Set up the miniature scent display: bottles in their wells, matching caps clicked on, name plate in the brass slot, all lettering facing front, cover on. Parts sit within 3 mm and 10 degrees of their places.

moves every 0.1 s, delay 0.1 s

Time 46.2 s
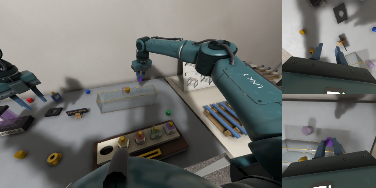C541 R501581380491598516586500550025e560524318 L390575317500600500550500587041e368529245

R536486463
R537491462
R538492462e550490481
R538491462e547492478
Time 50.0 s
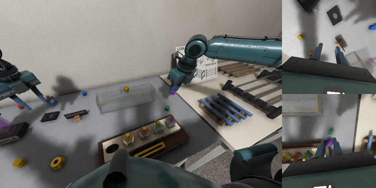C541 R540576342491598515586500550025e609522294 L390575317500600500550500587041e367529246

B498511487
B498510487
B498510488
B498510489
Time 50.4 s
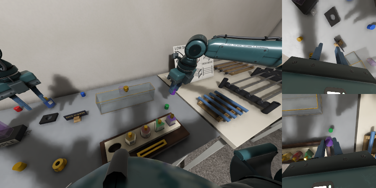C541 R540576342491598515586500550025e609522294 L390575317500600500550500587041e368529246

B499510489
B499510489
B498509490
B498508490
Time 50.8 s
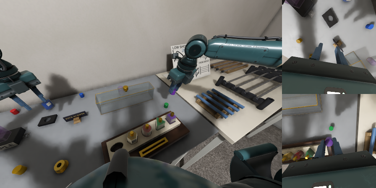C541 R540576342491598515586500550025e609522294 L390575317500600500550500587041e368529245

B498508491
B499507492
B499506493
B499505493
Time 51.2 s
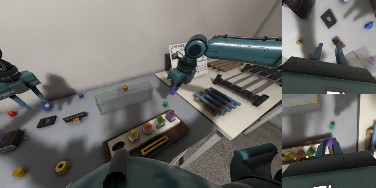C541 R540576342491598515586500550025e609522294 L390575317500600500550500587041e368529246

B499505494
B499504496
B499503497
B500502498
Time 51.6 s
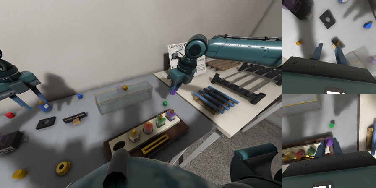C541 R540576342491598515586500550025e609522294 L390575317500600500550500587041e368529245

hold
hold
hold
hold
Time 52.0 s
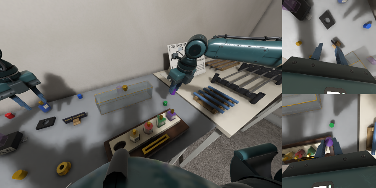C541 R540576342491598515586500550025e609522294 L390575317500600500550500587041e368529245

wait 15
L494502505
L486505510
L477509518
L468511524
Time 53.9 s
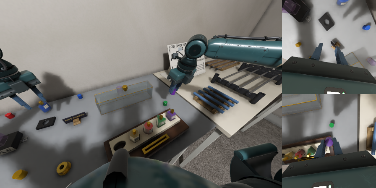C541 R540576342491598515586500550025e609522294 L386576320500600500550500587041e369529248

L462513529
L459514531
L458515532
L460516531
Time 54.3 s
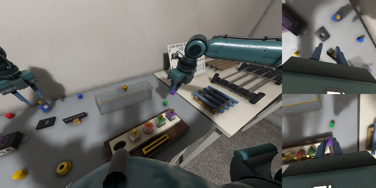C541 R540576342491598515586500550025e609522294 L370582333501600500550500587041e374531259

L467518526
L475519520
L485516512
L493513506
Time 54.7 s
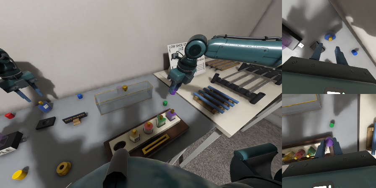C541 R540576342491598515586500550025e609522294 L358589342501600499550500587041e382535272

L498508502
L500505500
hold
hold
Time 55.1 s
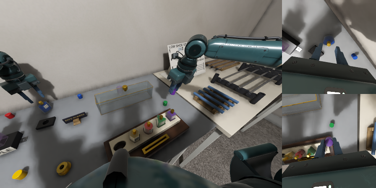C541 R540576342491598515586500550025e609522294 L357593343500600500550500586041e382536272

hold
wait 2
L499506500500499500487
L499512499
L500514499500500500500
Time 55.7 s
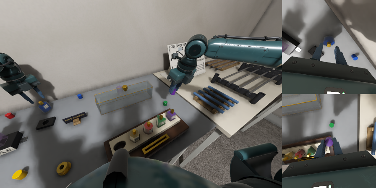C541 R540576342491598515586500550025e609522294 L356595343500600500550500587029e382537272

L500513500
L500509500
L500506500
hold
